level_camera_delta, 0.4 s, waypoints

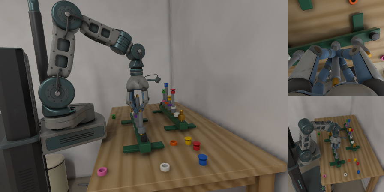R -35 179 736, 0 100 0, -76 0 -65, 9, tips 0 -13 155, 12 0 155, 0 15 157, -17 0 158. Base. Camera 1150, -1 16 99, 100 6 0

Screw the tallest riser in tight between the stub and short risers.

R499500500500502500507t500496500i505500500m500504500r495500500 B500500500
